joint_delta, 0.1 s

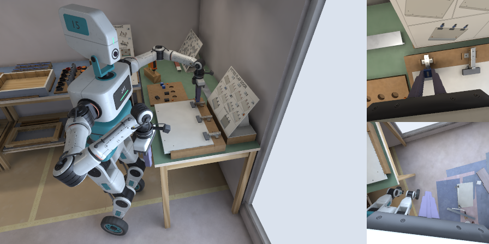R joints 97 68 -68 112 104 -115 47, 379 -340 279, 0 0 -100, 0 -100 0, 0. L joints 88 68 -92 85 -90 86 41, 478 450 99, 0 0 -100, 40 -92 0, 24. Torso joints 377. Base. Camera 636 -933 1028, -14 76 -64, 98 19 1

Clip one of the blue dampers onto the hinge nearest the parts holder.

R500500500500500501499500 L489496498496497486499476 B500500500
